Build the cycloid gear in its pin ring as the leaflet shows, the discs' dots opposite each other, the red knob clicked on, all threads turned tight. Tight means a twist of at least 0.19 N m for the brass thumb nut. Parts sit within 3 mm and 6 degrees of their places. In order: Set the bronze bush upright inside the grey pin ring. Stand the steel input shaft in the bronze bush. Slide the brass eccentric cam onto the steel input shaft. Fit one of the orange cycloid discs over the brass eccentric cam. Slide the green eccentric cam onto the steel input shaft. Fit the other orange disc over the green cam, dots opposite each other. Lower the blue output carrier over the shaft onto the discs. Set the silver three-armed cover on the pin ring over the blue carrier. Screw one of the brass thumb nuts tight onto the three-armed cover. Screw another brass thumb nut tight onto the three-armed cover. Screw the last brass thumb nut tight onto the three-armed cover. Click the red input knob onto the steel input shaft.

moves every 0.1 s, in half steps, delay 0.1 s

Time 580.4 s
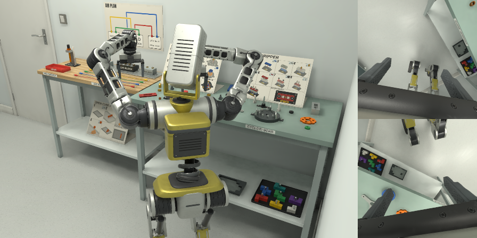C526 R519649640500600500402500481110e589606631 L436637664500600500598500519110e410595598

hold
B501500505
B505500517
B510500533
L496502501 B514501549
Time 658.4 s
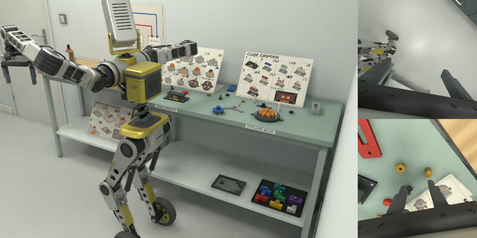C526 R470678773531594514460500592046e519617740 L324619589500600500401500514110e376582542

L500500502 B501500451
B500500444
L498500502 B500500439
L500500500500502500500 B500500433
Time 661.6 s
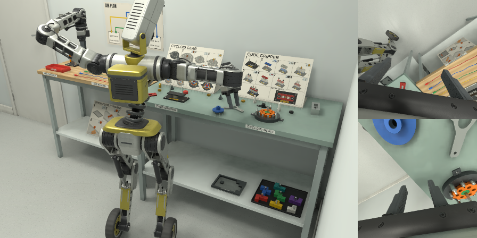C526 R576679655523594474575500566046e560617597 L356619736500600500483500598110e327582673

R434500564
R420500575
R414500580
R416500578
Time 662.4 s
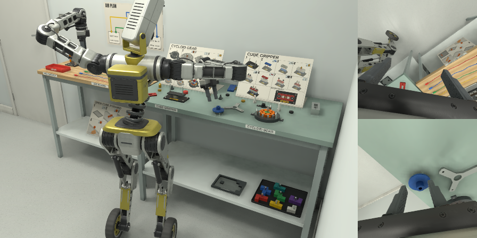C526 R549678682523594474575500566046e573621633 L356619736500600500483500598110e327582673

hold
hold
R514504485512522508500
R526508473523544518500
R533508468532556521500
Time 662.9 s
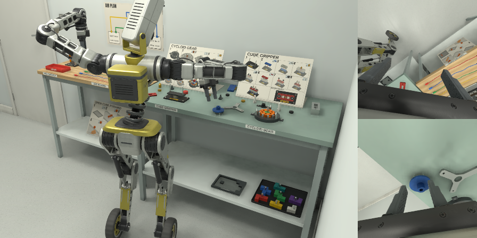C526 R549679681519595476579500562046e572621631 L356619737500600500483500598110e327582673

R532510472536558518500e465490378
R524528477530548511500e465496405
R517544483521532506500e474498442
R511544492511516502500e489500473
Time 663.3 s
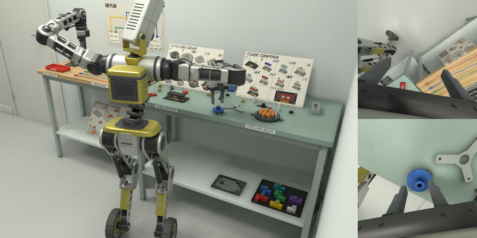C526 R555682675501600495596500526046e566619607 L356619736500600500483500598110e327582673

R506534497504506501460e497502492
R500518500500500500460e501498504
R500506498500500500463
R500502500500500500500
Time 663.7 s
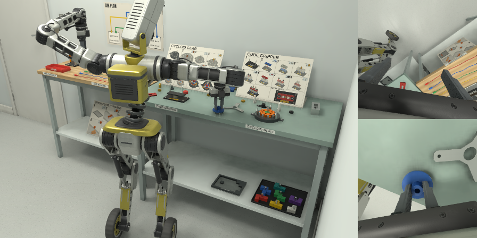C526 R557689674500600500598500519024e564618604 L356619736500600500483500598110e327582673

hold
hold
R504470499
R512440498
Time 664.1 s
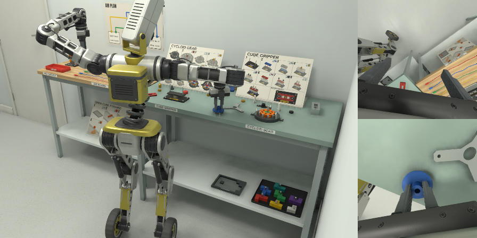C526 R557689674500600500598500519023e564618604 L356619736500600500483500598110e327582673

R535418492500504500500
R566418482500512500500e488508478
R596438477500524500500
R611466473498534500500
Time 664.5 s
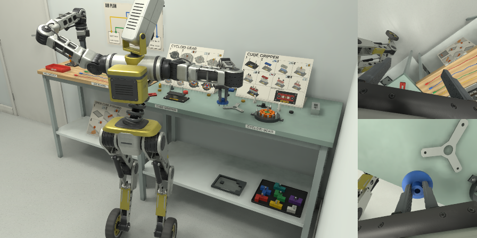C526 R564674672500600500599500515023e562619600 L356619736500600500483500598110e327582673

R619484471498540500500
R623492470500542498500e505502507
R622494469500544498500e509504517
R622494469500544498500e514502524
